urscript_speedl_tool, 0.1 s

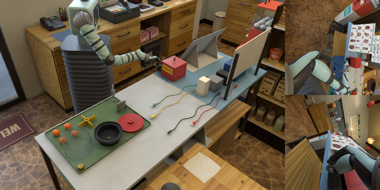R 135 1042 1733, 53 83 -18, 75 -37 55, 4, tips 13 31 104, 20 47 105, 5 48 105. L -121 689 2120, 34 8 -94, -39 -89 -22, 81, tips 13 10 103, 18 -89 104, 3 -90 105. Base. Camera 1063, 0 62 79, 100 -1 0

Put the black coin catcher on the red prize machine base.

speedl(in_tool([-0.074, 0.010, 0.039, 0.00, 0.00, 0.00]), a=5) # right
rq_move(243) # right
set_thumb([0.000, 0.000, 0.000]) # right
set_index([0.000, 0.000, 0.000]) # right
set_middle([0.000, 0.000, 0.000]) # right
speedl(in_tool([0.002, -0.004, -0.001, 0.00, 0.00, 0.00]), a=5) # left
rq_move(0) # left
set_thumb([0.000, 0.000, 0.000]) # left
set_index([0.000, 0.000, 0.000]) # left
set_middle([0.000, 0.000, 0.000]) # left
set_base([0.000, 0.000, 0.00])
